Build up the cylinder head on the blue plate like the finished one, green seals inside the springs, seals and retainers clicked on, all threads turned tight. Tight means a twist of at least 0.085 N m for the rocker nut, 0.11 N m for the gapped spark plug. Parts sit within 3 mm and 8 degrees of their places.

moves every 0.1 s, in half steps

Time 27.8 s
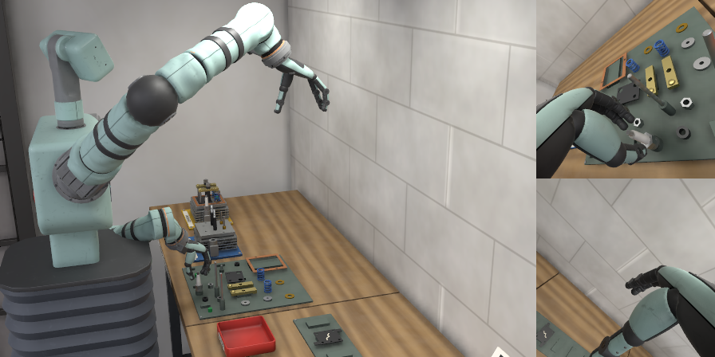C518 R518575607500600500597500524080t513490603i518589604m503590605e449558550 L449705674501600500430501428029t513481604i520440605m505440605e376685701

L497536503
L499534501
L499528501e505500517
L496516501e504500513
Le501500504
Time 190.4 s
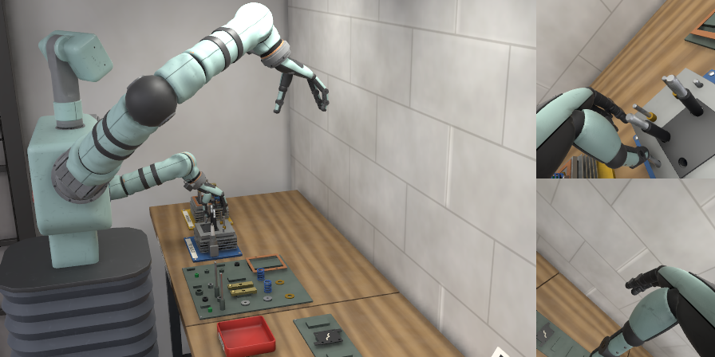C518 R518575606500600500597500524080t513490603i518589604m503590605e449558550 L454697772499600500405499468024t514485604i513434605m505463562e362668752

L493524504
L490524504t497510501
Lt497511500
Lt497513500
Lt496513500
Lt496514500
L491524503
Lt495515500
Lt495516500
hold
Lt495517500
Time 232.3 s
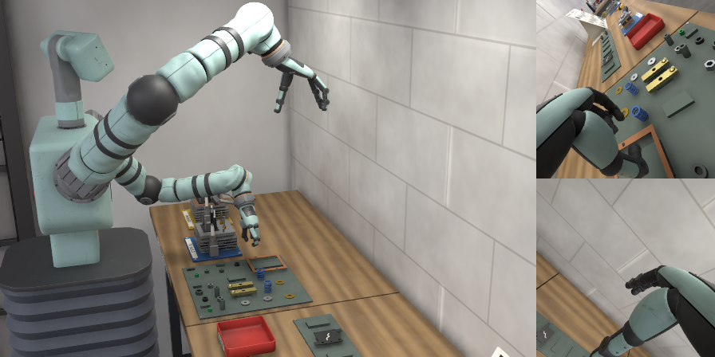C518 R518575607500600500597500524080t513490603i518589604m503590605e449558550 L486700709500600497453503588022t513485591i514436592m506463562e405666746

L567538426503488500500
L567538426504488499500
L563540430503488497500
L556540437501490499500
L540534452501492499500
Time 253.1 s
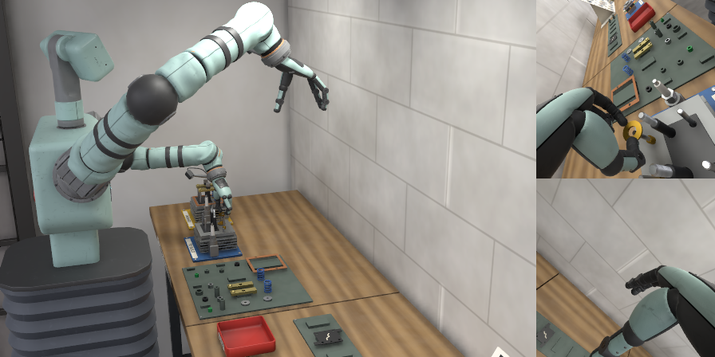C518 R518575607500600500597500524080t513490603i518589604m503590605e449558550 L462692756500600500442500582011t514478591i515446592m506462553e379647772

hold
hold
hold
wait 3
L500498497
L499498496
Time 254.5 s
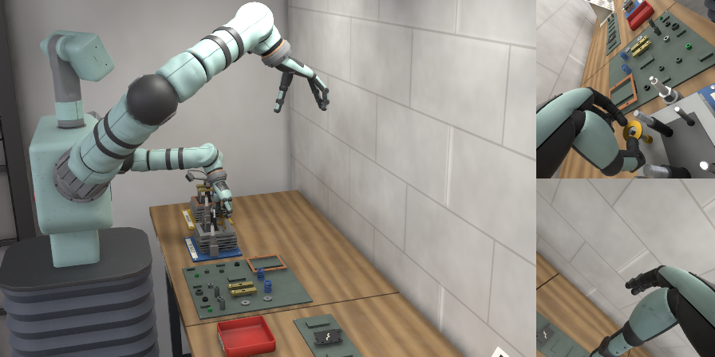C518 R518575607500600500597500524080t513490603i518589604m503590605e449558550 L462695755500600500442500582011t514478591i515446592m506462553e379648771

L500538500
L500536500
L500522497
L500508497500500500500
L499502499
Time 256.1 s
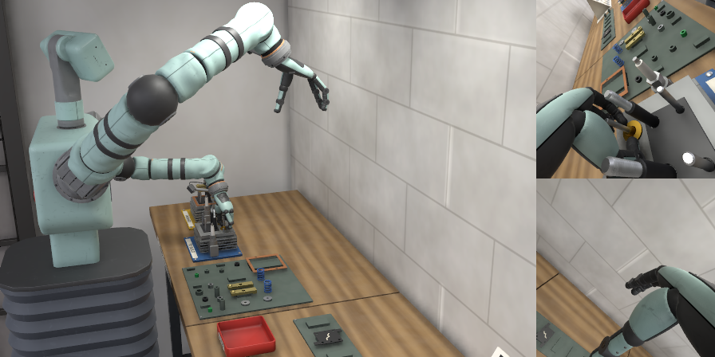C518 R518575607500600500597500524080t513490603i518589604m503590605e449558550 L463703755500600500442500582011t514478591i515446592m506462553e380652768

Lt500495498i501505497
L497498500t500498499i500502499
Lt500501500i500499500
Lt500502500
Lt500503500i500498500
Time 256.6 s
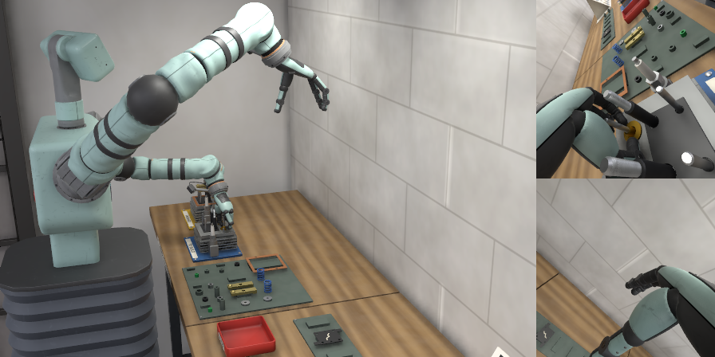C518 R518575607500600500597500524080t513490603i518589604m503590605e449558550 L463704755500600500442500582012t514479591i515445592m506462553e380652768

Lt500503500i500497500
Lt499506500i499493500m500500501
Lt499506500m500501505
Lt499506500
Lt499504499m500500505
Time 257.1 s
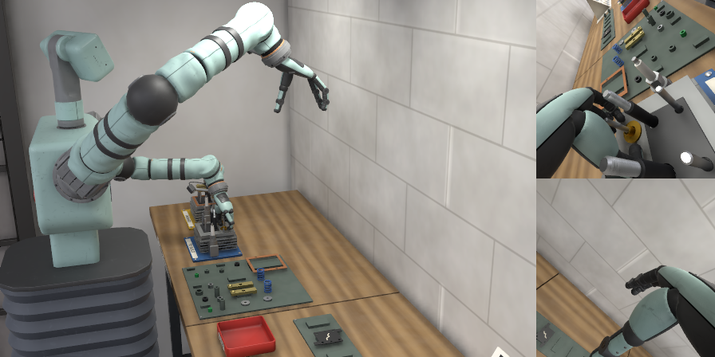C518 R518575607500600500597500524080t513490603i518589604m503590605e449558550 L463704755500600500442500582023t514486591i514438592m506463557e380652768

L500494500t499502499m500500505
L500480500
L499466501t498500500m500501503
L497460500t499499500
L499460499t500498500
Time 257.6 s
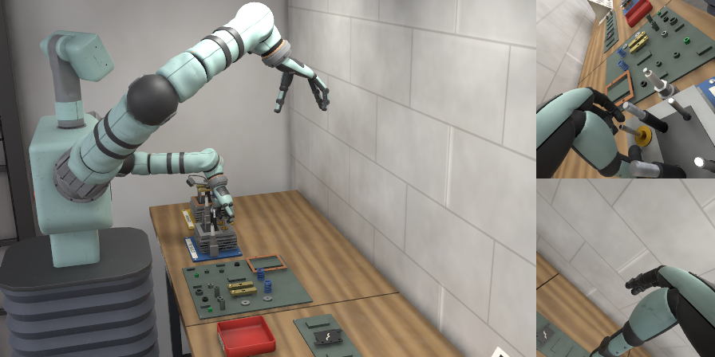C518 R518575607500600500597500524080t513490603i518589604m503590605e449558550 L463697755500600500442500582023t513487590i514438592m506464562e380650770

L499474499
Lt500498500
hold
hold
L499478499t500499500e501498501
L500462497t501498500i501503500
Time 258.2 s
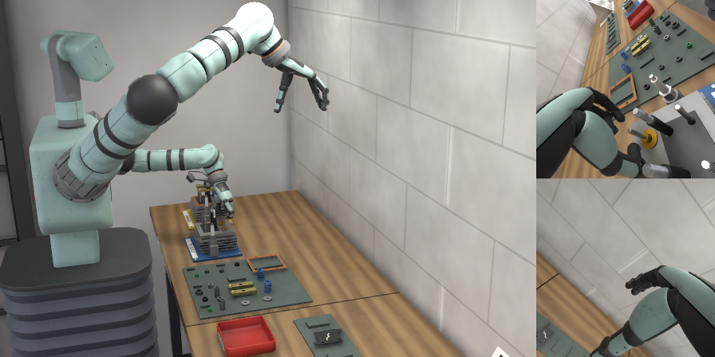C518 R518575607500600500597500524080t513490603i518589604m503590605e449558550 L463693755500600500442500582020t513484590i514438592m506464562e380648771

L502464490500492500500t501495500i501505500
L506476480500484500500i501505500
L512488469500476500500i500505500
L518498461500468500500t500498500
L520506457499464499500t500498500
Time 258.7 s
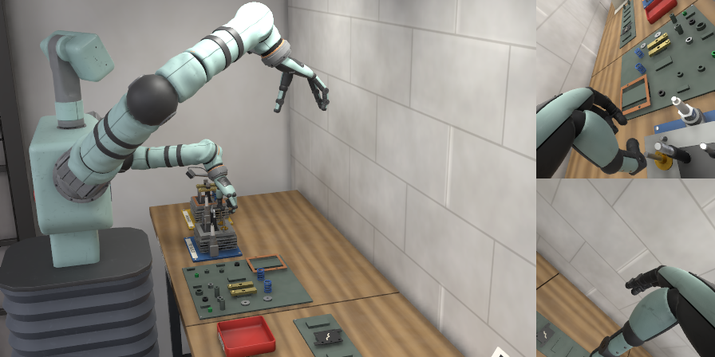C518 R518575607500600500597500524080t513490603i518589604m503590605e449558550 L466689749499600500428499570012t514479590i514445592m506464562e379647771

L520510457499464499500t500497500
L518514455499464499500t501500500i500501499
L520514457500464500500t501497499i501505498
L520518454500464500500t500499500i500501500e514538471
L518520455500464500500t500497499i500503499e515544464
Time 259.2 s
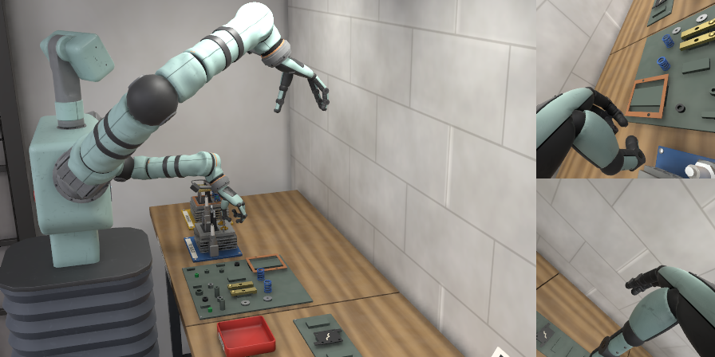C518 R518575607500600500597500524080t513490603i518589604m503590605e449558550 L472693737499600500409500541007t515476590i515448591m506464562e381654766

L520520457501464499500t500500501i500498501
L520520457501464499500
L520522457500462500500
L518526455500462500500
L520528457500464500500
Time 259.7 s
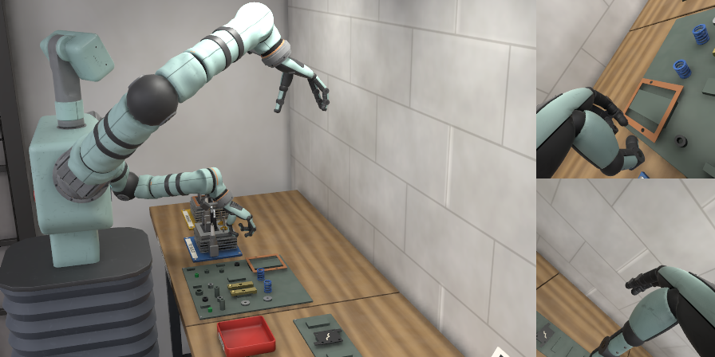C518 R518575607500600500597500524080t513490603i518589604m503590605e449558550 L478700725499600500400499507008t515476591i515446592m506464562e387666754

L520530457501464499500
L518534458501466499500
L514536462500470500500
L511532473500476500500
L506528483501486499500
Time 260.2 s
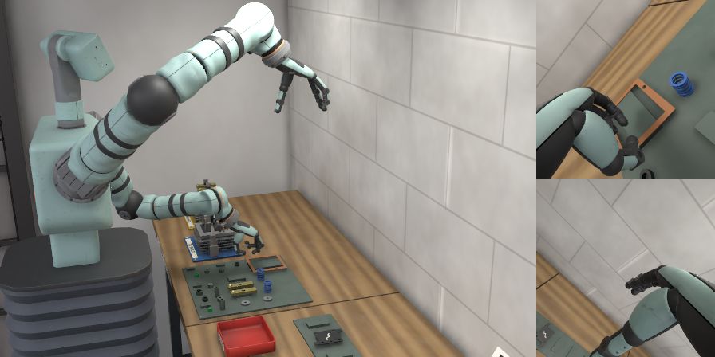C518 R518575607500600500597500524080t513490603i518589604m503590605e449558550 L483710715499600500403499477008t515476591i515446592m506464562e392675738

L502516493501494499500
hold
hold
hold
L497498500
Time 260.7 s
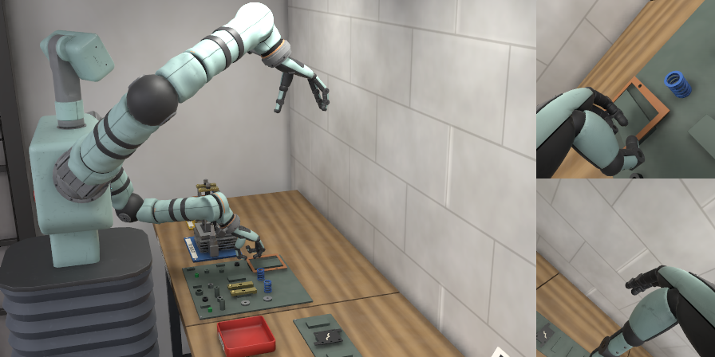C518 R518575607500600500597500524080t513490603i518589604m503590605e449558550 L484712714500600500403500475008t515476591i515446592m506464562e392676736

L499508501
L500526503500498500500
L500530503
L499520501
L499508501
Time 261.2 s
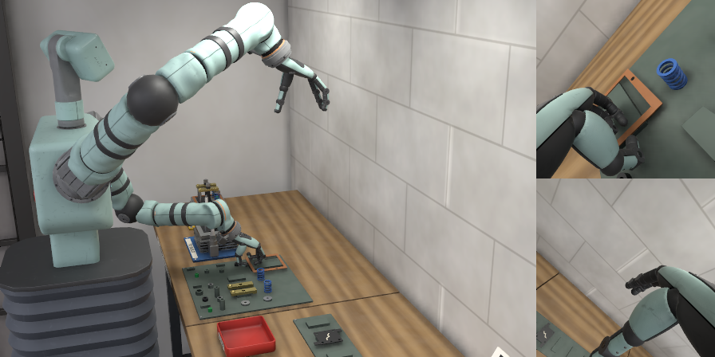C518 R518575607500600500597500524080t513490603i518589604m503590605e449558550 L484718714500600500404500474008t515476591i515446591m506464562e392677735

hold
L497500500i499499501
Lt500497500i500502501
Lt500495500i500504501
hold
Li500504501
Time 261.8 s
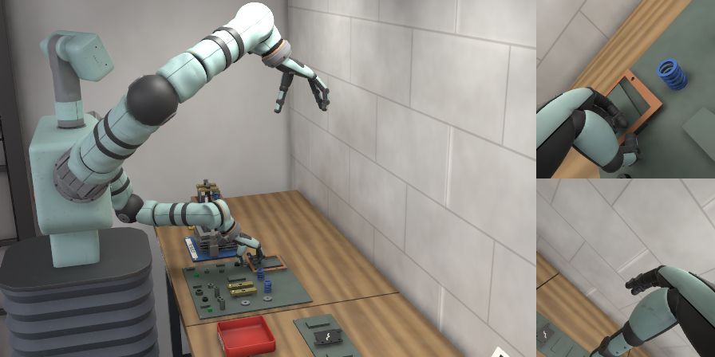C518 R518575607500600500597500524080t513490603i518589604m503590605e449558550 L484718714500600500404500474002t515472591i515450591m506464562e392677735

Li500504501
Lt500498500i501504501
Lt500497500i501504501
Lt500496499i501504500
Lt500499498i500501499
Lt500498498i500502499m500500498
Lm500500497
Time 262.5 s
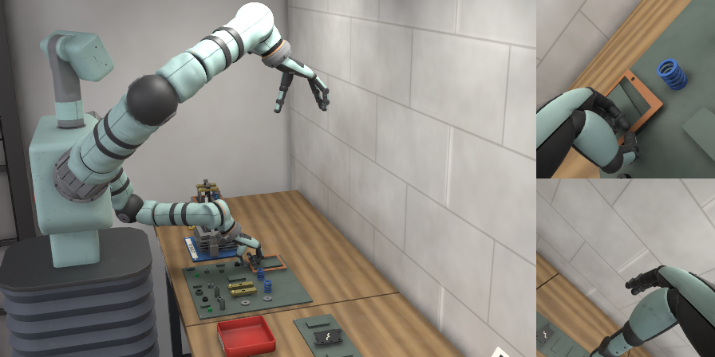C518 R518575607500600500597500524080t513490603i518589604m503590605e449558550 L484718714500600500404500474000t515471591i516454591m506464561e392677735

Li500503499
Lt500497499m500500497
hold
hold
L496494501
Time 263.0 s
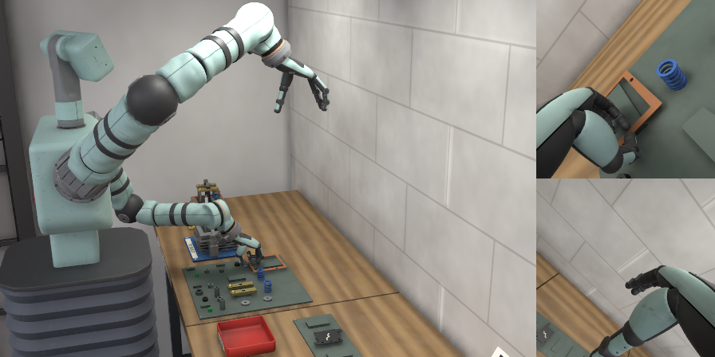C518 R518575607500600500597500524080t513490603i518589604m503590605e449558550 L484718714500600500404500474000t515471591i516454591m506464557e392677735

L496488501
L499480501
L500474500
L497472500
L497472500
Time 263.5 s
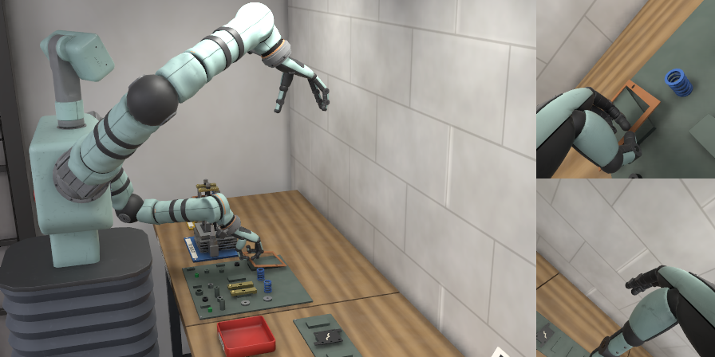C518 R518575607500600500597500524080t513490603i518589604m503590605e449558550 L484713714500600500404500474000t515470591i516454592m506464557e392676735

hold
hold
L499496501
hold
hold
L497496500
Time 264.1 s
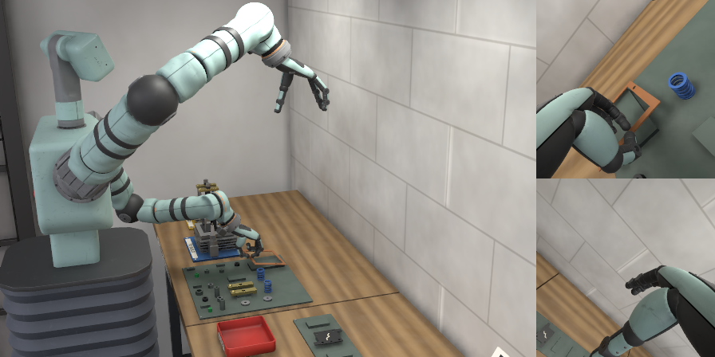C518 R518575607500600500597500524080t513490603i518589604m503590605e449558550 L484712714500600500404500474000t515470591i516454592m506464557e392676735

L497490500
L494470503
L490448510499502499500
L474432525499502496500m500499499
L458426540500502494500t500498499i500501500
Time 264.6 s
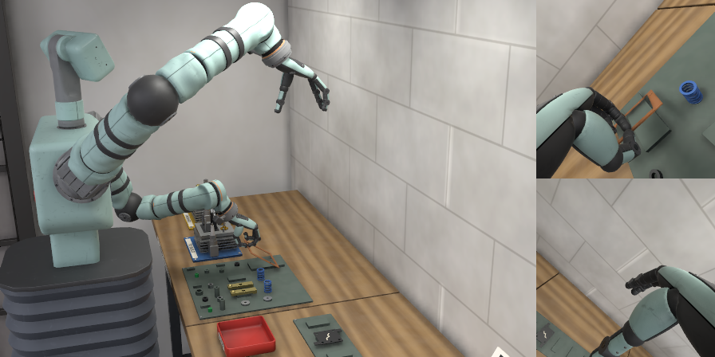C518 R518575607500600500597500524080t513490603i518589604m503590605e449558550 L481702717501600500403501475000t515468590i516456590m506464557e390676737

L445432552502504493500e452486548
L435442562502506493500i500501500
L429452567502506490500
L427462571500504489500
L426472573502504490500i500501500
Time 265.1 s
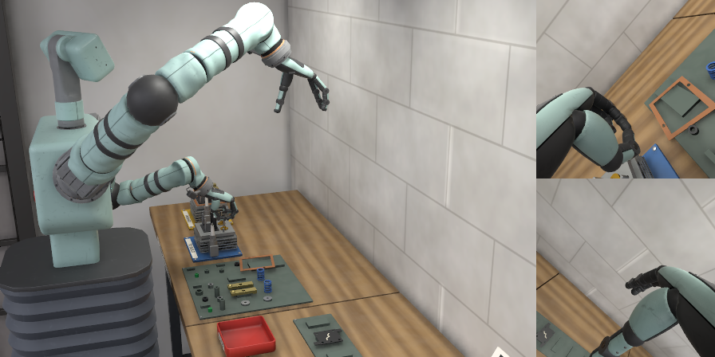C518 R518575607500600500597500524080t513490603i518589604m503590605e449558550 L464687734510599500403510479000t515467589i516457591m506463556e370670751

L424478571502506490500
L424488571502506490500
L427498569502506490500t500498500
L440514556502504493500
L458530540503502494500i500502499
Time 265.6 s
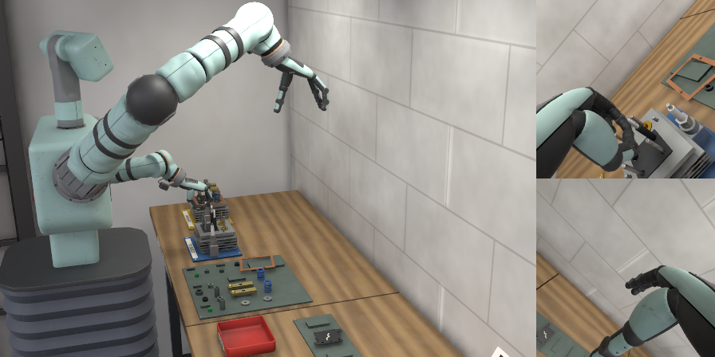C518 R518575607500600500597500524080t513490603i518589604m503590605e449558550 L446686752519598500403519484000t515467590i516457591m506463556e342656757

L478542521
L493552504
L500544497m500500501
L500520497
hold
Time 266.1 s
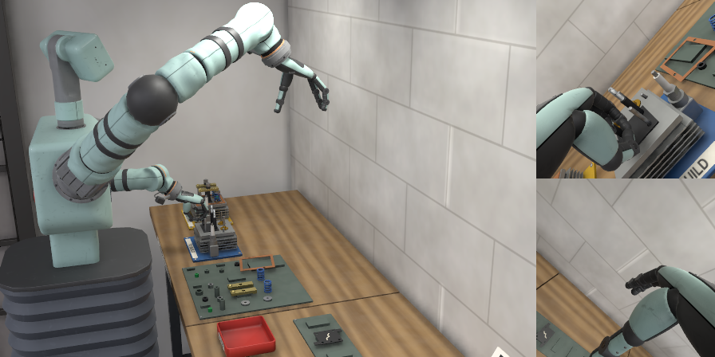C518 R518575607500600500597500524080t513490603i518589604m503590605e449558550 L443697755520598501403520485000t515467590i516457591m506463557e338658753

hold
L499482499
L500466497
L512452492t500501500i500498500m500500501
L527448482499502501500t500505500i499493500m499500502
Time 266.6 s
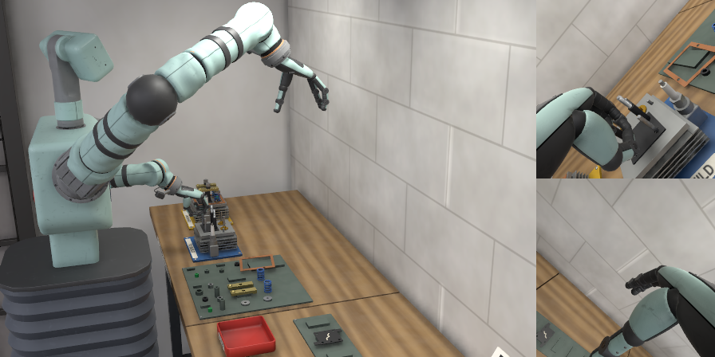C518 R518575607500600500597500524080t513490603i518589604m503590605e449558550 L444691754520598501403520485000t515467590i516457591m506463557e339657755

L550466469498504504500t500508501i499489501m499499503
L572488457497504506500m500500502
L583506451497502506500t500505500m500500502
L584518449497504506500
L581526449m500501502
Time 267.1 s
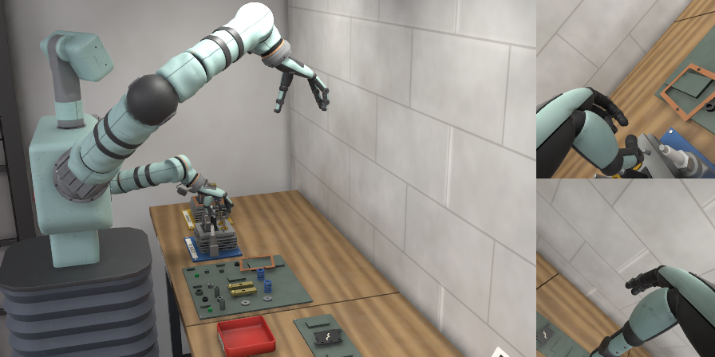C518 R518575607500600500597500524080t513490603i518589604m503590605e449558550 L463689743515599499402515487008t514475590i515446592m505463561e363664757

L578530451497504503500
L576534453497504506500
L576538453497504506500
L575542454497504503500
L573546455497504503500
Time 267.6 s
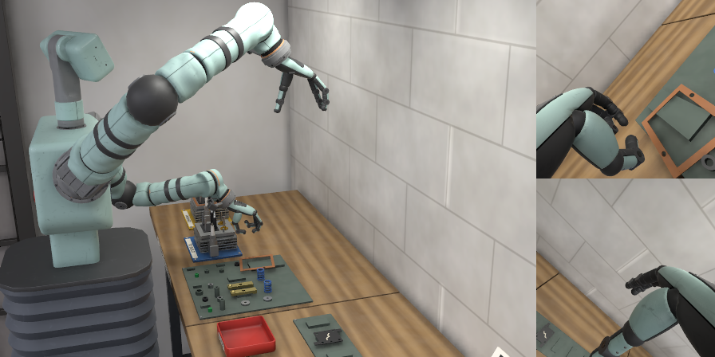C518 R518575607500600500597500524080t513490603i518589604m503590605e449558550 L485700730510599496401510491008t515475590i515446592m505464562e387670748

L568546458497502503500
L559542463497502503500
L542536474
L524526485
L509512492500500500500
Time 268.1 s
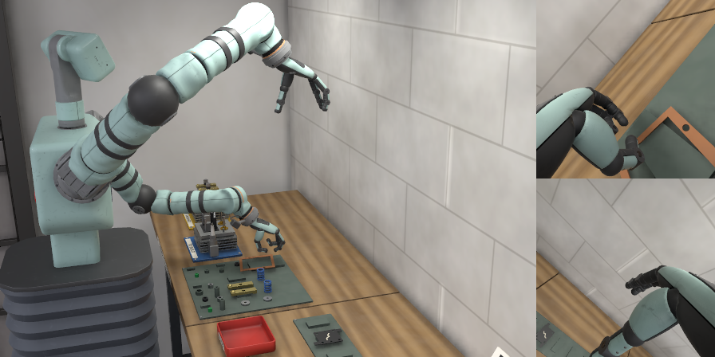C518 R518575607500600500597500524080t513490603i518589604m503590605e449558550 L500711721508600494401507493008t515475590i515446592m505464562e401671740

L500502497
hold
hold
hold
hold
L497498503
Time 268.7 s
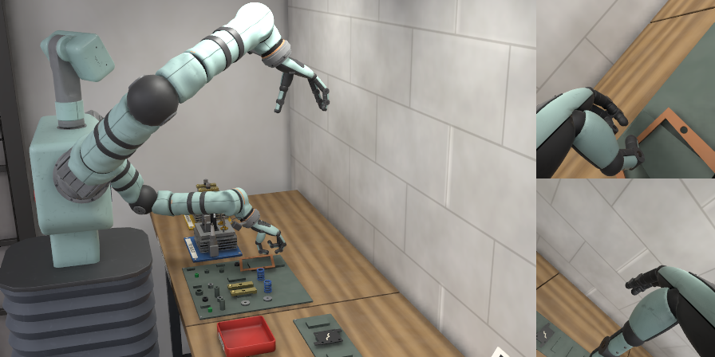C518 R518575607500600500597500524080t513490603i518589604m503590605e449558550 L500712721507600494401507493008t515475590i515446592m505464562e402671739

hold
hold
hold
L499508501
L500520500497500500500
L500526500
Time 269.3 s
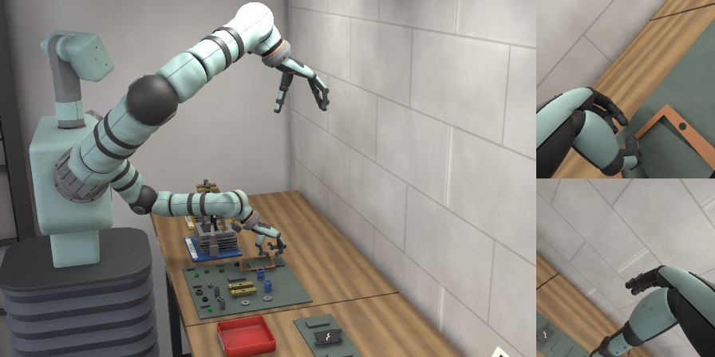C518 R518575607500600500597500524080t513490603i518589604m503590605e449558550 L500714721507600493401507492008t515475590i515446592m505464562e402671739

L500526500
L499516499
hold
hold
Lt500498501i500503500
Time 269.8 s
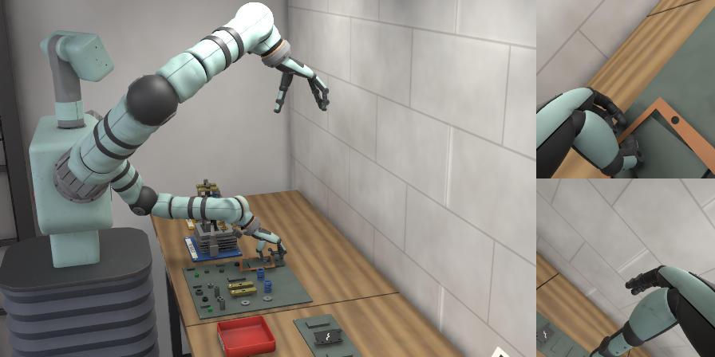C518 R518575607500600500597500524080t513490603i518589604m503590605e449558550 L500718721507599493401507492008t514475590i515446592m505464562e402672738

Lt500496501i500505500
Li500505500
Li500506499
Li501506499
Lt501499500i501505500
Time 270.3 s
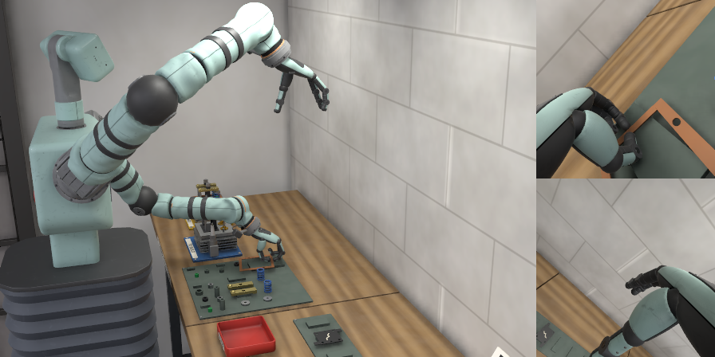C518 R518575607500600500597500524080t513490603i518589604m503590605e449558550 L500718721507599493401507492000t514471590i516454592m505464562e402672738

Lt500497500i500505500
Lt500500499i500501499
Lt500498499i500502498m500500498
Lm500500497
Lt501497499i501504498
Lm500500497
hold
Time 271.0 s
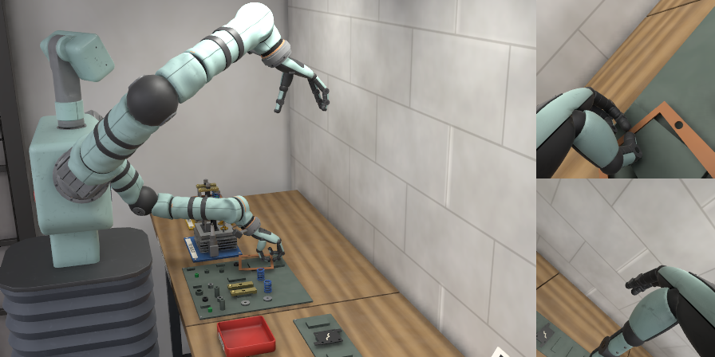C518 R518575607500600500597500524080t513490603i518589604m503590605e449558550 L500718721507599493401507492000t515471590i516455592m505464558e402672738

hold
L499492501
L499486501
L500478500
L499472499
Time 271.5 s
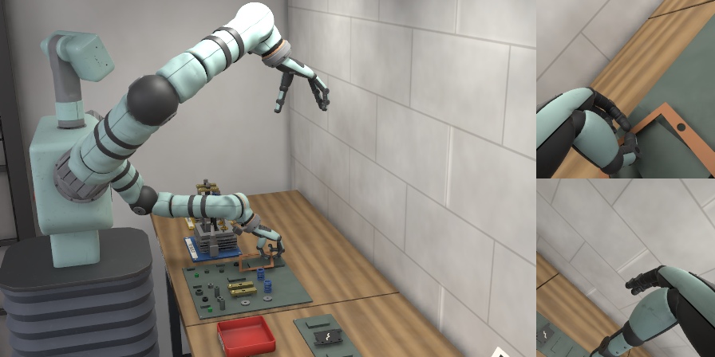C518 R518575607500600500597500524080t513490603i518589604m503590605e449558550 L501715721507599493401507492000t515472591i516455592m505464558e402671739

L497472500
L497476500
L499482501
L499492501
hold
hold
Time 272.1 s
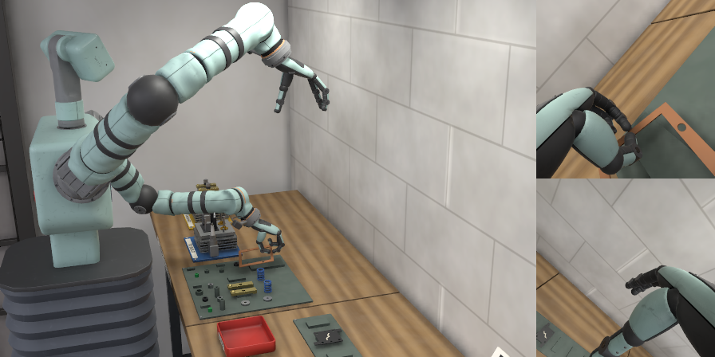C518 R518575607500600500597500524080t513490603i518589604m503590605e449558550 L500711721507599493401507492000t515472591i516455591m505464558e402671739

L497486500
L496472501
L493456507
L488444514i500502499m500499499
L478436523499496501500
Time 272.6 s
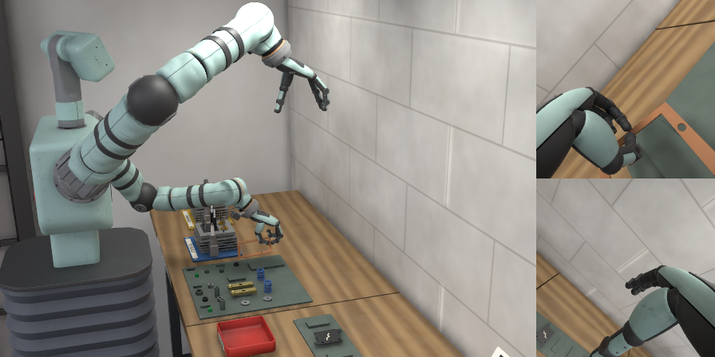C518 R518575607500600500597500524080t513490603i518589604m503590605e449558550 L499703722508599493401507492000t515472591i516455591m505463557e401670742

L468430536498494504500
L458432551497492506500
L449440562496490507500
L441452569496488507500
L438462575496488507500
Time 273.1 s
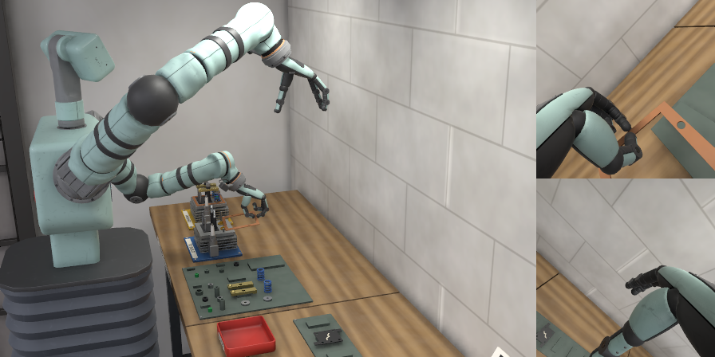C518 R518575607500600500597500524080t513490603i518589604m503590605e449558550 L487686737504599491401502484000t515472591i516455591m505463557e394666752

L434474579496488507500
L434486579496488507500e442484532
L436500577497488508500e443486524
L440512573498488507500e443488518
L453530555498492504500
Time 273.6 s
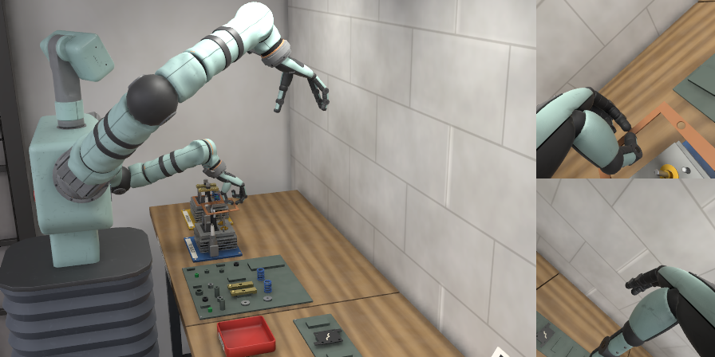C518 R518575607500600500597500524080t513490603i518589604m503590605e449558550 L470685758499599487404495473000t515472591i516455591m505463557e377661761

L468546536498494504500
L484552518
L494550503
L499538499
L499526499
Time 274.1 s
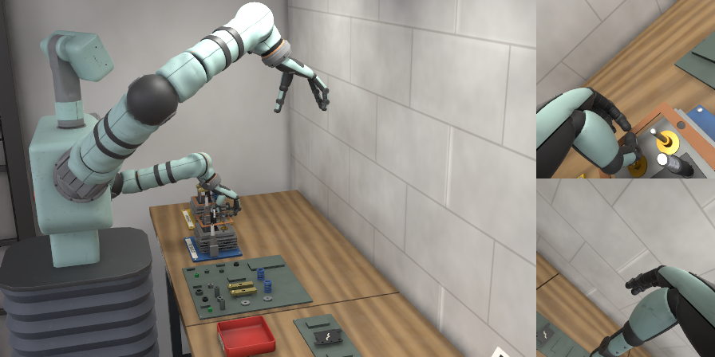C518 R518575607500600500597500524080t513490603i518589604m503590605e449558550 L466698763497599486405493470000t515472591i516455591m505463557e372664758

L499512499
hold
hold
hold
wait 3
L497496497
